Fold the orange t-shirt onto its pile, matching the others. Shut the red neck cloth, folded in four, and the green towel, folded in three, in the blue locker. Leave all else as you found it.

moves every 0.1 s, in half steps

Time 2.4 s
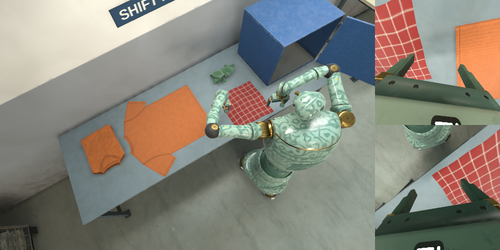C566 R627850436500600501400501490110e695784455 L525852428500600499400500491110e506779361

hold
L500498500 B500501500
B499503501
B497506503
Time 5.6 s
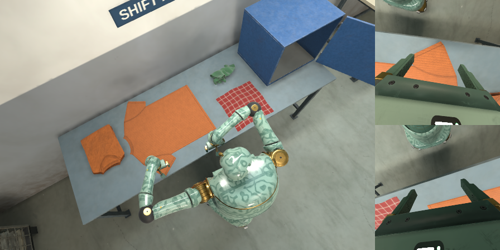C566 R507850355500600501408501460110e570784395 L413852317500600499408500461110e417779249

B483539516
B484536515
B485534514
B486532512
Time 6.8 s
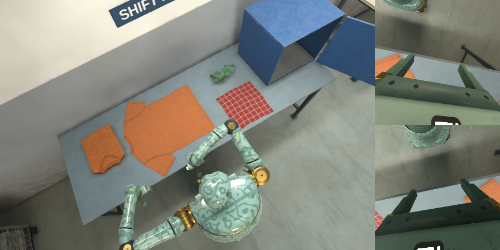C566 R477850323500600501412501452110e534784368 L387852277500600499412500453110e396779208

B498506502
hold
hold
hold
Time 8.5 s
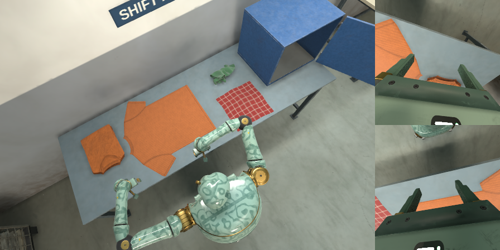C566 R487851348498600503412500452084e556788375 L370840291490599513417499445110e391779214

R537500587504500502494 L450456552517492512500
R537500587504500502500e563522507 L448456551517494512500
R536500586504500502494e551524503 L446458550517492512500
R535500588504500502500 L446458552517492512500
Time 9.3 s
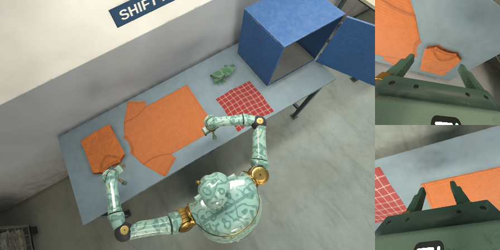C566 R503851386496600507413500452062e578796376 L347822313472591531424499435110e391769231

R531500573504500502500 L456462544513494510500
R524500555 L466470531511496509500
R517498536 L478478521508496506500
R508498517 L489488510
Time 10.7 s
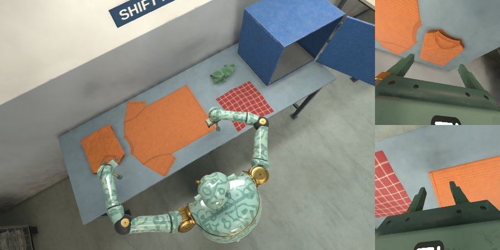C566 R509851401495599509413500451059e581798376 L338815321464585538427500431110e392767237

hold
hold
L516502498
R498500499502500501500 L536508499500502500492
R498500499504500502500 L563514498498504499500
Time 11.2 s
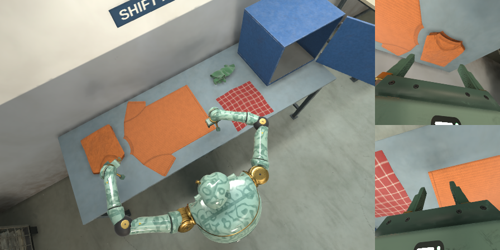C566 R509851401494599509413500451059e581798376 L343816321465585538427500432102e392766235

R498502499505500502497 L584520499496506498487e504496477
R499506502507500503497 L595528499495508498500
R499510502507500503500 L598536501495508496493
R499512502507500503500 L597542500495506496500
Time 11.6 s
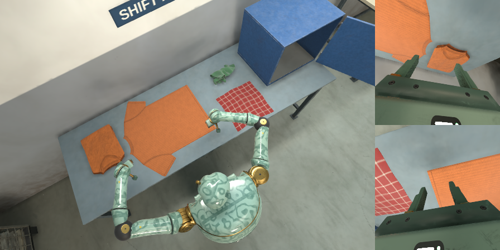C566 R508853402493599513413500451056e583799376 L360822322467587537424499435089e393765231

R499514502506500505500 L593544498494508495494
R499516502506500505500 L589546498494508495500
R499520502507500503497 L584552499495508496493
R497520503507500503500 L580554499495508496500e498500519
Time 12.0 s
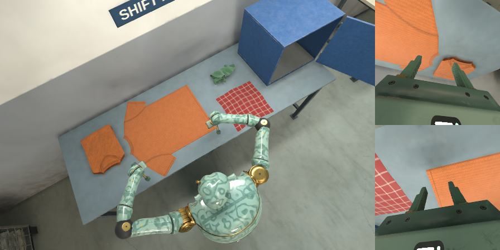C566 R508857402490598519413500452053e584802375 L381833322472589535420499440076e395762233

R497522501505500502500 L573556498495508496493
R497524501505500504500 L571560499495508496500
R499526502506500505497 L565560497495508496493
R499528502507500503500 L561562497495508496500
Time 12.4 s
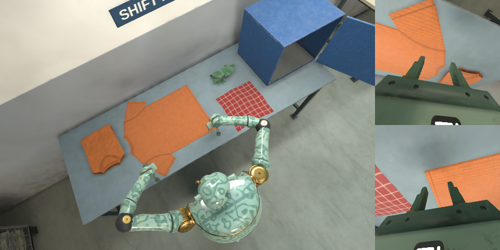C566 R507863403487596523413500452050e585805375 L396846322476591534417499444062e394762240

R499528502507500503500 L556564497495506496494
R498530504507500503500 L552564497495506496500
R498530504506500505497 L549564498497508497496e489526543
R499532502505500504500 L543570497497508497500
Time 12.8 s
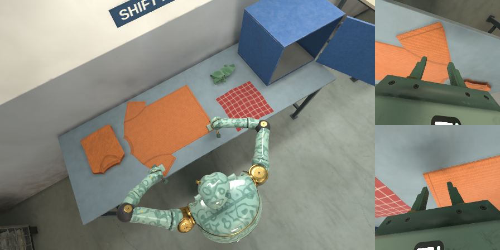C566 R507869404485595527413500452047e586809375 L406859321480593532414499448052e393765251

R499536502504500502500 L537576497497506497496
R499540502 L532578497497504497500e480558539
R499540502502500501500 L526574496e478568530
R499530502 L515558496498502499500e487552525
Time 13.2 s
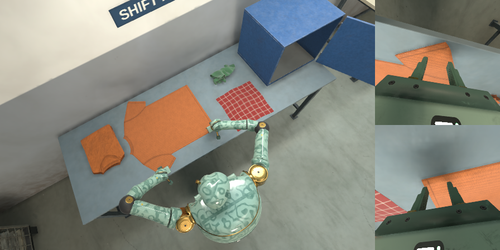C566 R507878404484594529413500452047e586814374 L413877321483594530413500451048e390776260

R500522500502500501500 L510538498
R501510498 L504516500
hold
L501500498
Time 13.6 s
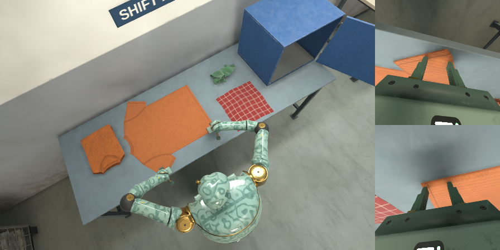C566 R507880404484594530413500451047e586815374 L414880321483594530413499452048e390780263

hold
R500500500 L500500500
R501504503 L495504502
R500510504 L492508503
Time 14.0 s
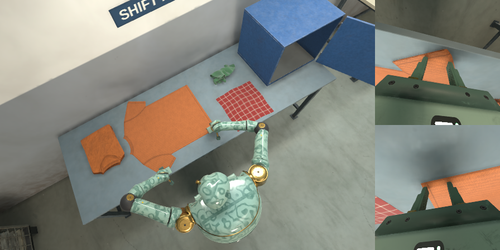C566 R507881405484594530413500452047e586816374 L413881321483594530413499451048e389780263

R500512504 L492510503
R501510503 L493510501
R500508500 L496508500500500500497
R501508498500500500497 L498506499500500500508
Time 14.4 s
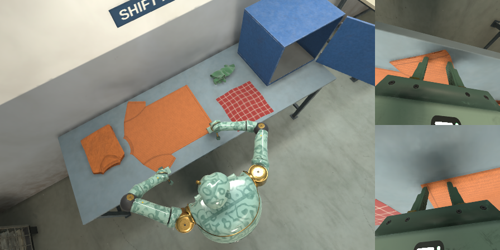C566 R507883405484594530413501452047e585817374 L412883322483594530413500452045e389782263

hold
R500506500
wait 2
L500504500
R499506497499500502495 L501504498500500500493
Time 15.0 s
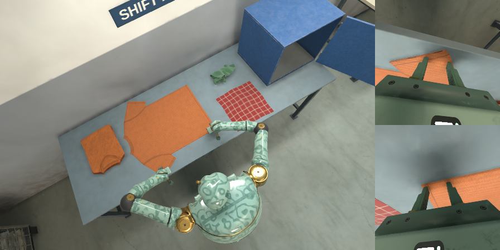C566 R507883405484594530412501452044e585817374 L412883322483594530413500452046e389782263

R497504497
R495506496499500502493 L500504500498500499490
R494506495
R494504495498500499493 L498504499500500500494
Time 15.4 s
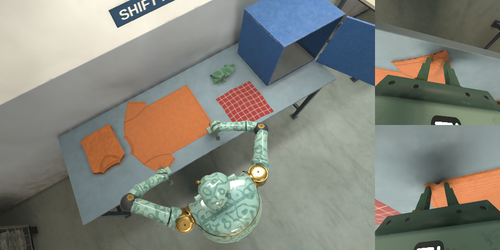C566 R506883405484594531412501452026e585817374 L412883322483594530412500452026e389782263

R494506495
R495506496497500501494 L499504497500500500493
R495506496
R495506496500500500492 L501504498497500501493
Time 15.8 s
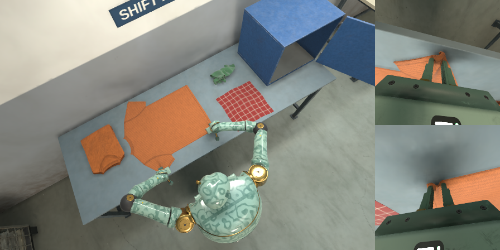C566 R505883404484594530412500452020e584817374 L412883322483594531412500452020e389782263

R494506495500500500500
R494504495497500501496 L500504500500500500495
R494506495
R494506495500500500495 L499504497498500499495
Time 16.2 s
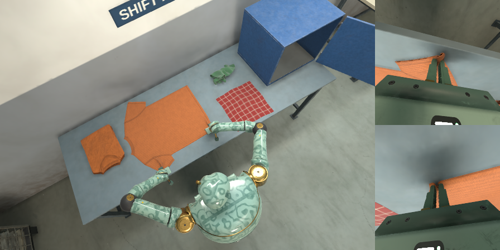C566 R503883404483594530412500452003e583817375 L412883322483594531412500452004e389782263

R495506496
R495506496
hold
L498506499
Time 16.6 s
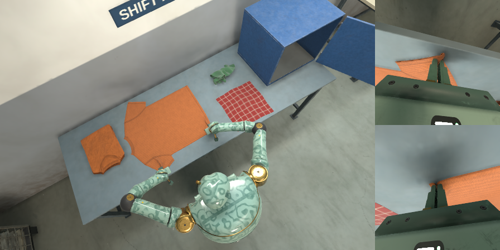C566 R503883403484594531412500452003e582817375 L412883322483594530412500452004e389782263

hold
hold
R499504497
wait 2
R503498493498500499500 L503498493498500499500
R508492486496500498500 L507492484495500498500
R517488477495500498500 L512488473491500496500
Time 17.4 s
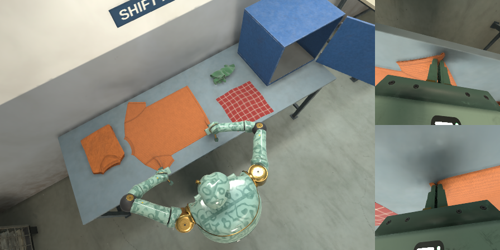C566 R503882402484594530412500452003e583817375 L413882320484595529412500452004e389781262

R522486466493500497500 L519486463485498493500
R526490457489500495500 L524490456482498492500
R527494455489500495500 L526494452480500491500
R528498453490500493500 L529498451481500489500
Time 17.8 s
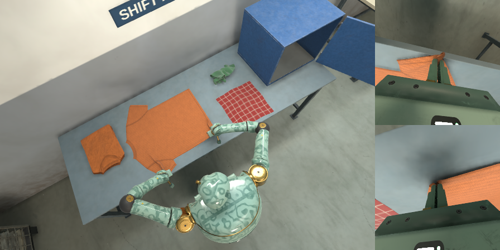C566 R508880395486596524412500452003e587815374 L417880313489597519413500451004e391776261

R529498451490500493500 L528498449481500489500e497500488
R529498450488500492500 L528498449479500488500e489512480
R529498450488500492500 L528498447479500488500e492508483
R528500449489500495500 L528498449481500489500e502500496
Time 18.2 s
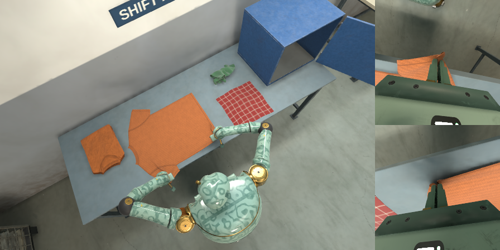C566 R515880383491598516412500452003e591813373 L423880301498600503413500451004e389777258

R529498450489500495500 L528498449480500491500e501494498
R531498446490500493500 L529498445478500490500
R531500446490500493500 L530500443479500488500
R530500443488500492500 L529498445481500489500
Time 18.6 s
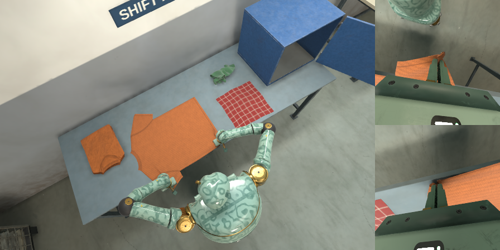C566 R520879374494599510412500452003e595812372 L429879291505599490413500451004e390776258

R530498443488500492500 L531498446481500489500
R531498446489500495500 L529498445481500489500
R527500451491500496500 L527498451482500492500e497508501
R522500462494500495500 L522498462487500494500e496508498
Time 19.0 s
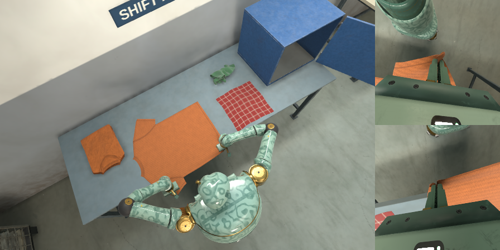C566 R527879361499600502412499452003e599811370 L436879278513596476413500451004e389776257

R514498473495500496500 L513500475491500496500
R508498486496500498500 L506500487
R502500495 L502500495
hold
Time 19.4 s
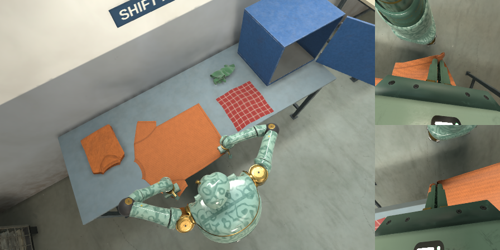C566 R529879357500600499412500452003e599811370 L438879275515595472413499451004e389777258

hold
hold
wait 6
R500496500 L498490504
R499492502496500498500 L497480507
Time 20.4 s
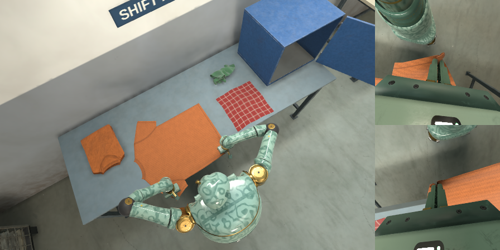C566 R529879357500600499412500452003e599811370 L438878275515595472413499451004e389776257

R498488505495500496500 L492468514
R497486507494498495500 L488456521501502498500
R495484511492500494500 L486450527
R492482512489500495500 L485448528500500500500
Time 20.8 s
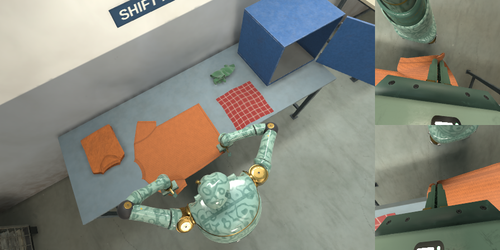C566 R528877359503600495413500451003e597809371 L436871279516595472412500452004e391770253

R492482512489500495500 L483450532
R492482512490500493500 L483452534
R493482515492500494500 L482454536502500501500
R493482516492500494500 L482456536
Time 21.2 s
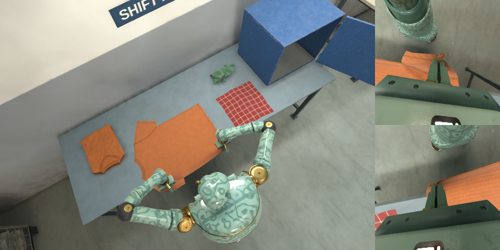C566 R526873362508599486413500452003e594807373 L431859287515595473413500451004e394764251

R491482516492500494500 L481458537e502494496
R491484516489500495500 L480460539e496508500
R490482517489498495500 L477462540500502500500e499502506
R489480519492500494500 L477460542e500500509
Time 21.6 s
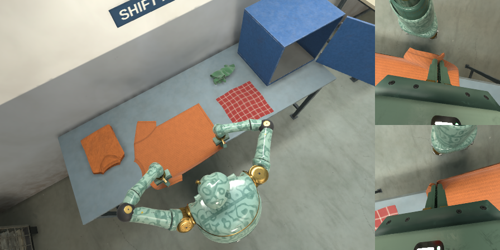C566 R524869365512597479413500451003e590805374 L426851295515595473412500452004e394764252

R488480521492500494500 L477460547e500504515
R488482521492500494500 L474462548e498510519
R488484521491500496500 L473466549e499510522
R487484523491500496500 L475470550502500501500e498512523
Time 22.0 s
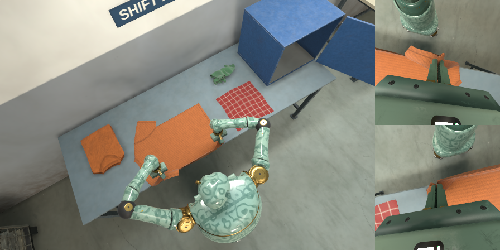C566 R522865370516595472413500451003e584802375 L421843306515595473412500452004e394765255

R487486523492500494500 L476478548e498514528
R488492521492500494500 L474486548e498518530
R488496521491500496500 L473494549e498524534
R487500523491500496500 L473502549e501524538
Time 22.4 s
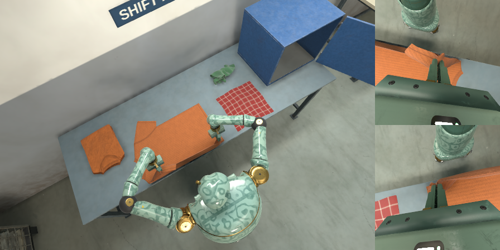C566 R519863375519592466413500451003e578801377 L415839316515595473412500452004e394769262

R489504524492500494500 L473510549e501528538
R488506521492500494500 L473516549e502532540
R489508519494500495500 L475524546
R489510519493500497500 L478526543502500501500
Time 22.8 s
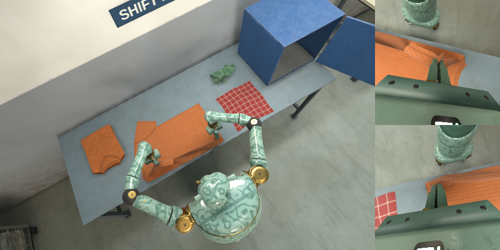C566 R516864380523589460413500451003e571802377 L409843327515595473412500452004e394775272

R493508515495500498500 L485520533
R496506509496500498500 L488514521
L494508508
hold
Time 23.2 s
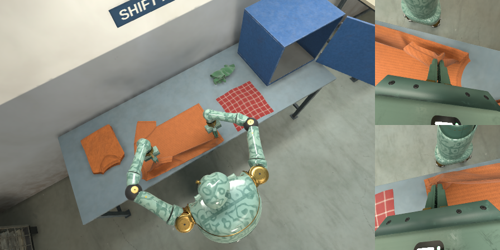C566 R515866382524587457413500451003e567803377 L406846332514595473412500452004e396778276

hold
hold
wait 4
R502500496 L502498496 B502500500
R503500493 L503498493 B503500500
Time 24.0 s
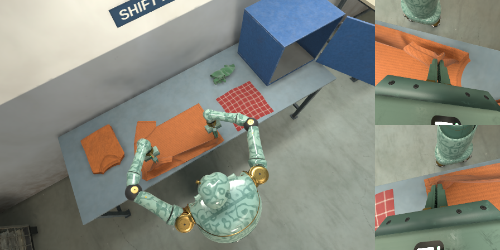C566 R515866382524587457413500451003e567803378 L406846332514595474412500452004e396778276

R504500491 L506500492 B504500500
R508498488 L507498490 B506500500
R508498488 L506498487 B507500500
R508500486 L507500485 B508500500
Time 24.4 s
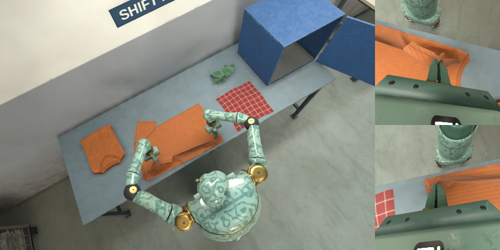C566 R515866382524587457413500451003e568803380 L406846332514596474412500452004e394777276

R508498482 L510500483 B509500500
R511498481 L511498481 B510500500
R512498479 L512498479 B511500500
R513498477 L513498477 B512500500
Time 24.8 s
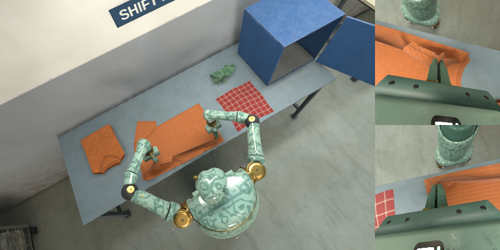C566 R515866382524587457413500451003e570803383 L406846332514596474412500452004e391776277

R513498477 L512498474 B513500501
R515500476 L512498474e489506480 B514500501
R514500473 L514500473e489504475 B515500500
R515498472 L515500472 B515500500
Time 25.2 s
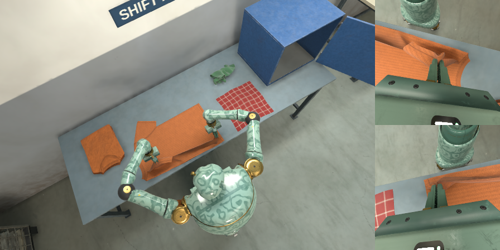C566 R515866382524587457413500451003e571803388 L406846332514596474412500452004e386776277

R516498470 L517498472 B516500500
R516498470498500499500 L516498470 B516500500
R518498471 L516498470 B517500500
R518498471 L516500470 B517500500
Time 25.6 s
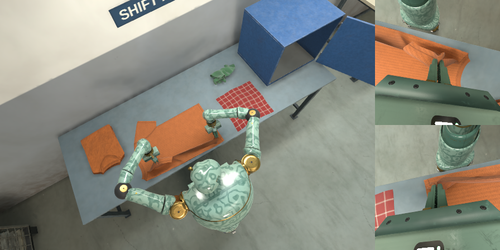C566 R515866382524587457413500451003e572803393 L406846332514596474412500452004e381775278

R517498468 L516498470 B517500500
R517500468 L517498468 B517500500
R518500469 L517498468e493504477 B518500501
R518500471 L517500468 B517500501
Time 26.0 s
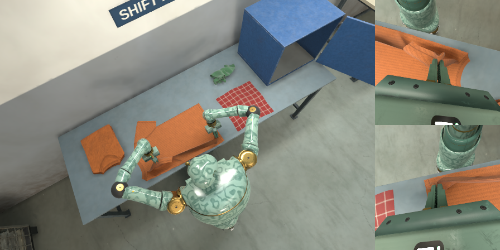C566 R515866382524587457413500451003e572803399 L406846332514596474412500452004e377775280

R516498470 L517500468 B517500500
R517498468 L517498468 B517500500
R516498470 L516498470 B516500500
R517498472 L515500472 B516500500
